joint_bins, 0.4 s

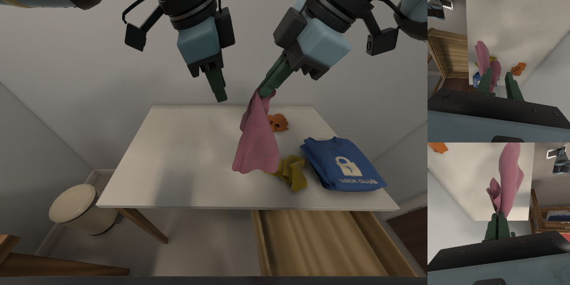R joints 137 38 -71 106 105 -90 -17, 480 -105 1161, 25 34 -91, -97 5 -25, 2. L joints 153 20 -93 94 115 -75 -14, 481 -13 1161, 22 -32 -92, 97 4 22, 30. Torso joints 388. Base. Head 0 46. Camera 202 0 1292, 70 0 -72, 0 -100 0

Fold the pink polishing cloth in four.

136 125 124 126 127 125 150 11 126 142 133 136 128 134 126 69 128 128 128 128 128 128
